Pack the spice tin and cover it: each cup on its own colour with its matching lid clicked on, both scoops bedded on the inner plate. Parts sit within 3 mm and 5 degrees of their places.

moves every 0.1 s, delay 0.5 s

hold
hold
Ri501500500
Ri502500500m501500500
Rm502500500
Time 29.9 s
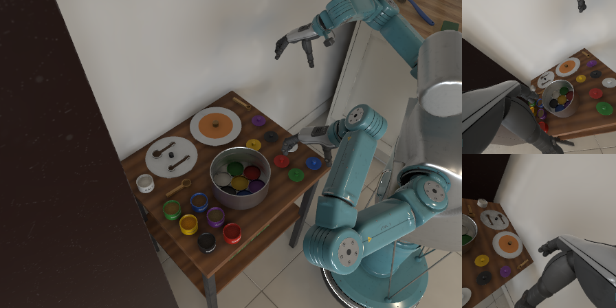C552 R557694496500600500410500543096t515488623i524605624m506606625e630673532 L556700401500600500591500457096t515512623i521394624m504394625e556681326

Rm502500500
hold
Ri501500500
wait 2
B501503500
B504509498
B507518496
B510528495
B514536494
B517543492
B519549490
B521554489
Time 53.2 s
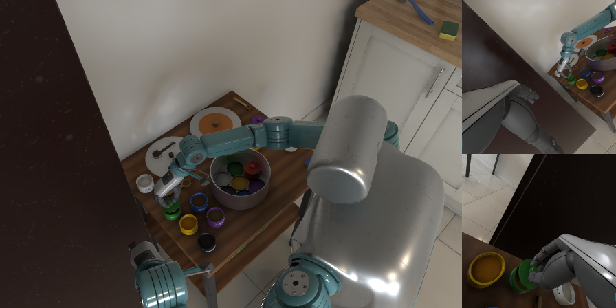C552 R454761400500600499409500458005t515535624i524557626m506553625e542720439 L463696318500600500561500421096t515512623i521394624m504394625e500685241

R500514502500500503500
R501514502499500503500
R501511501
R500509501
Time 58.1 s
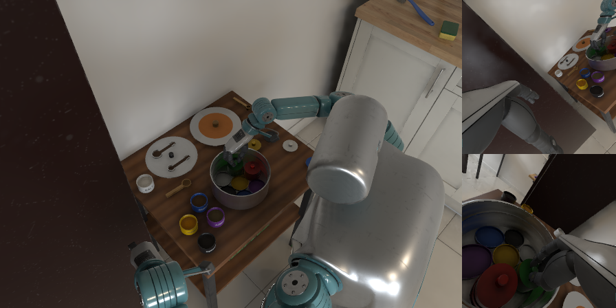C552 R508766445498600497409497458005t515535624i524557626m505552625e599727474 L463696318500600500561500421096t515512623i521394624m504394625e501684241

Rt500499500i500501500m500501500
R500499500t500498500i500502500m500502500
R500498500t500498500i500502500m500502500
R500492500t500494500i500507500m500508500
R500485501t500493500i500508500m500514500
R501473504t500495500m501511500
R504465509t500498500m501505500e500482508
R510471525e509480509
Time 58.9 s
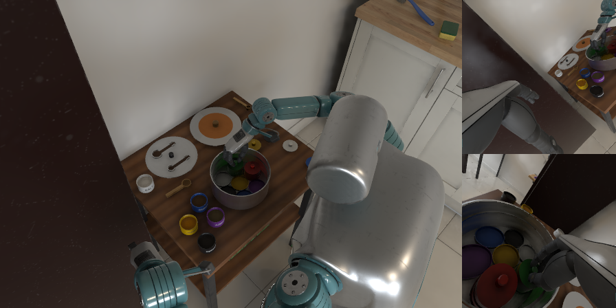C552 R508766445497600497409496458009t515533624i524559626m505554625e600727474 L463696318500600500561500421096t515512623i521394624m504394625e501684241

R516484541501500499500e519482508
R520497550
R521505552
R522510553501499499500
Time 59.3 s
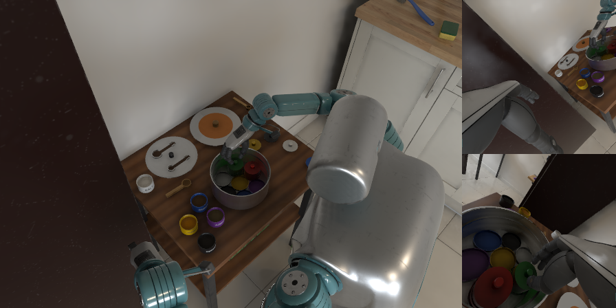C552 R508757446497600497409496458026t515526624i524567626m506567625e599722476 L463696318500600500561500421096t515512623i521394624m504394625e501684241

R521510553
R521511553501500499500
R521513552
R520517551501500499500
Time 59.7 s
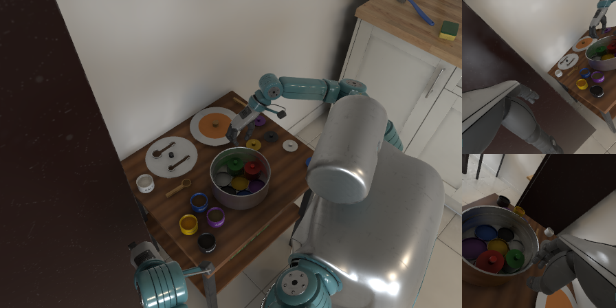C552 R514751461498600498409497458026t515526624i524568626m506567625e606717478 L463696319500600500561500421096t515512623i521394624m504394625e501684241

R519520548
R515523536501500499500
R509524523
R504516511
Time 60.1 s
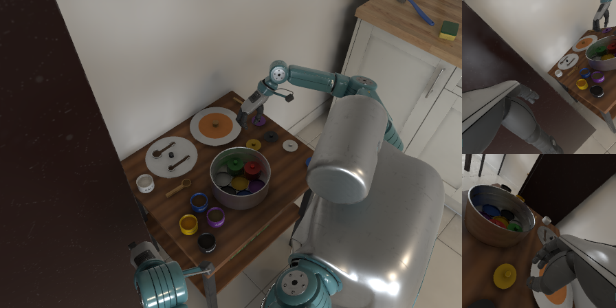C552 R525756486499600498410498457026t515526624i524568626m506567625e613714478 L463696318500600500561500421096t515512623i521394624m504394625e501684241

R501506504
hold
hold
hold
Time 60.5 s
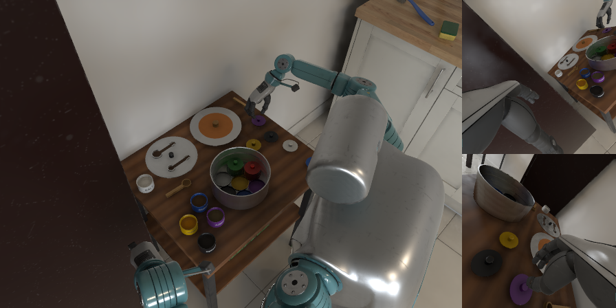C552 R532765504500600499410499457026t515526624i524568626m506567625e611717478 L463696318500600500561500421096t515512623i521394624m504394625e501684241

R500507500501500500500t500505500i500494500m500495500
R500515500
R500517500t500505500i500493500m500495500
R500513500t500504500i499493500m500495500
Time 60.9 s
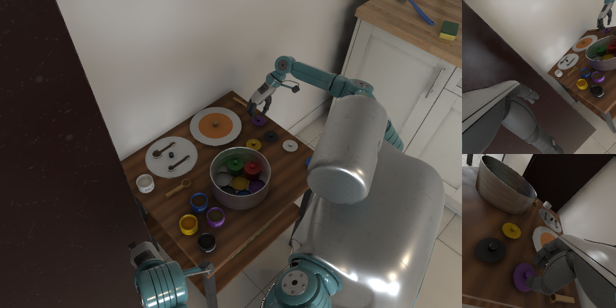C552 R532768505500600499410500457026t515526624i524568626m506567625e610717478 L463696318500600500561500421096t515512623i521394624m504394625e501684241

R500508500t500504500i499493500m500495500
Rt500504500i500493499m500495500
Rt500499500i500498499m500495500
Rm500494500
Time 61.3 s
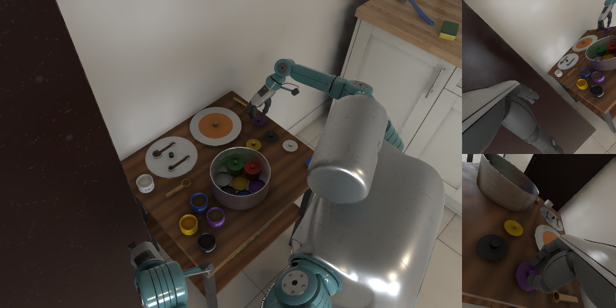C552 R533772505500600500410500457018t515530624i524562626m506563625e610718477 L463696318500600500561500421096t515512623i521394624m504394625e501684241

Rt501506499i499496499m500498499
Rt501513497i499494499m500498498
Rt502516495i499493498m500497497
R500499500t501513496
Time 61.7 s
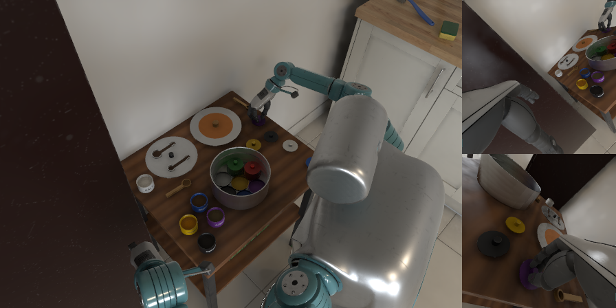C552 R532774506500600500410500457009t515532625i524556626m506557626e609720477 L463696318500600500561500421096t515512623i521394624m504394625e501684241

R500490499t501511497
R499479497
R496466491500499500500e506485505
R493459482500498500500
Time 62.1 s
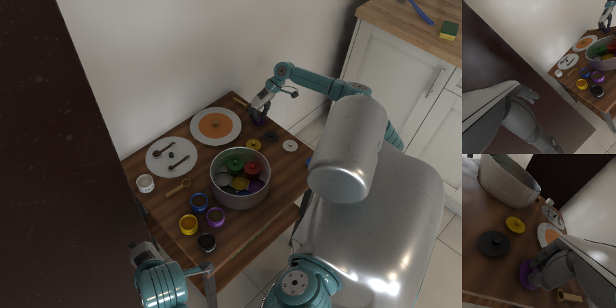C552 R533774506500600500410500457007t515534625i524555626m507556625e609720477 L463696318500600500561500421096t515512623i521394624m504394625e501684241

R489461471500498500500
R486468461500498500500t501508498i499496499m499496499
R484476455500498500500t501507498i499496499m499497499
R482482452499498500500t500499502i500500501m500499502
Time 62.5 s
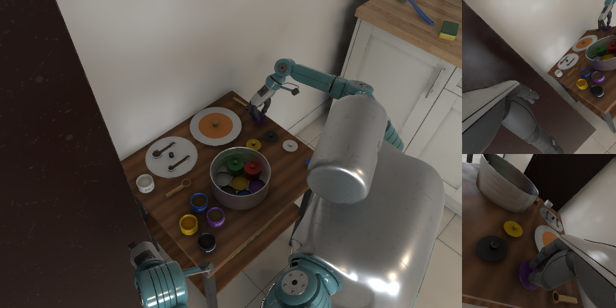C552 R532766504500600500410500457006t514534624i525554626m507556625e611716478 L463696318500600500561500421096t515512623i521394624m504394625e500684241

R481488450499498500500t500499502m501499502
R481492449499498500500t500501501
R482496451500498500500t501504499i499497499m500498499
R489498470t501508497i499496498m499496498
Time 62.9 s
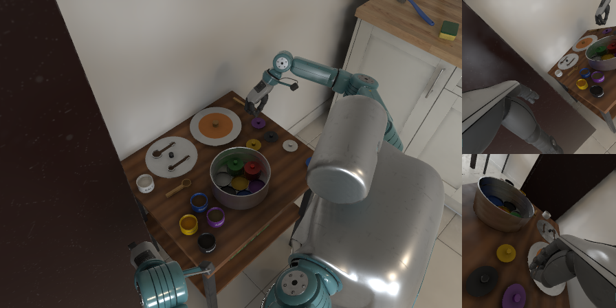C552 R527753491500600501411501455000t515542623i524550625m506552623e613713479 L463696318500600500561500421096t515512623i521394624m504394625e500684241

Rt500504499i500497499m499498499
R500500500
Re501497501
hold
